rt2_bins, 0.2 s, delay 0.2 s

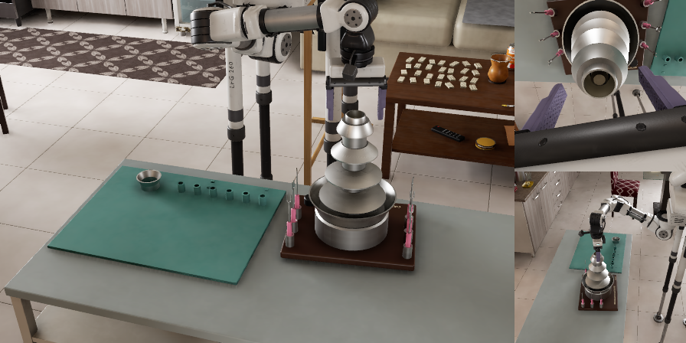R 631 320 325, 0 1 -100, 26 -97 -1, 94. Base. Camera 1972 572 1024, -80 -29 -53, -32 95 -4

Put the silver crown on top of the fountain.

0 125 100 129 128 128 128 44 128 128 128
